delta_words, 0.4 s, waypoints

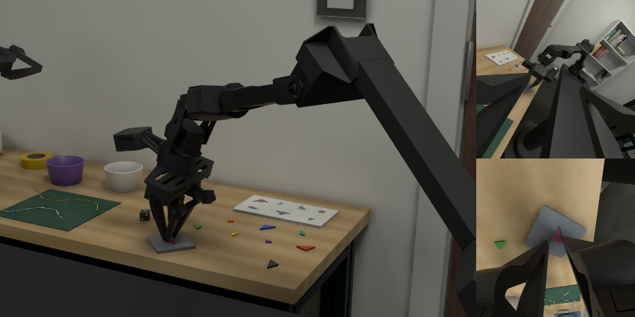R -100 437 1062, -23 97 10, -39 1 -92, 19. L -323 198 1133, 90 17 -39, -31 -38 -87, 66. Camera 456, 0 29 96, 100 -1 0

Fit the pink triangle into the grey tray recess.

R right 2 up 27 near 3 tipaway 0 open 23 L right 0 tipaway 0
